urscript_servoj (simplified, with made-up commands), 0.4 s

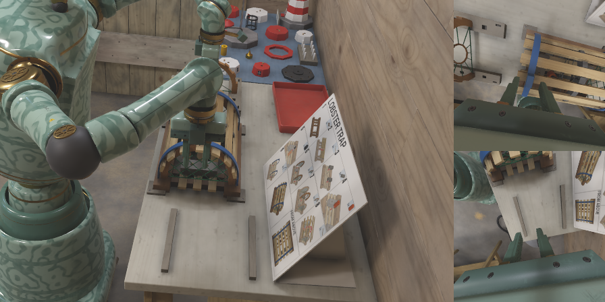R joints 122 60 -93 109 -120 125 -83, 476 -297 231, 0 0 -100, 100 0 0, 29. L joints 119 37 -96 108 -112 108 36, 482 145 190, 0 0 -100, 0 -100 0, 40. Torso joints 227. Base. Camera 506 -1212 956, 3 80 -60, 100 3 9
right: servoj([2.1310, 1.0392, -1.6160, 1.9049, -2.0930, 2.1739, -1.4523])
right: rq_move(187)
left: servoj([2.0803, 0.6506, -1.6823, 1.8924, -1.9478, 1.8885, 0.6241])
left: rq_move(161)
set_torso([0.227])
set_base([0.000, 0.000, 0.0000])

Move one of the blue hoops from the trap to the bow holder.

right: rq_move(185)
left: servoj([2.0224, 0.6564, -1.6945, 1.9222, -1.9826, 1.8377, 0.6719])
left: rq_move(163)
